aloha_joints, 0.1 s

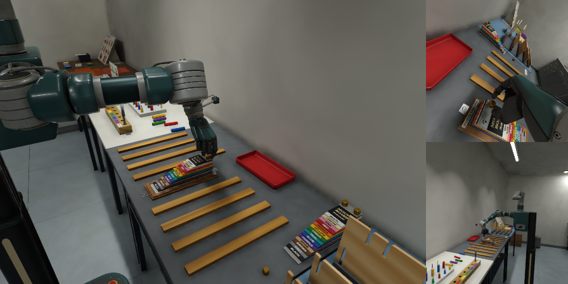R joints 93 17 -116 85 -98 101 -21, 543 -98 101, -1 -1 -100, -2 -100 1, 9, tips 8 29 124, 23 62 125, 7 45 70, -10 42 62, -22 41 56. Torso joints 766. Base. Camera 119 -808 598, 47 74 -47, 85 -53 0
[1.627, 0.301, -2.020, 1.485, -1.717, 1.757, -0.373, 0.09, 0.008, 0.029, 0.124, 0.023, 0.062, 0.125, 0.007, 0.045, 0.070, -0.010, 0.042, 0.062, -0.022, 0.041, 0.056, 0.766, 0.000, 0.000, 0.000]

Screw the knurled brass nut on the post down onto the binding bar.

[1.627, 0.301, -2.020, 1.484, -1.717, 1.757, -0.373, 0.00, 0.002, 0.036, 0.124, 0.028, 0.055, 0.125, 0.007, 0.045, 0.069, -0.010, 0.042, 0.062, -0.021, 0.041, 0.056, 0.766, 0.000, 0.000, 0.000]
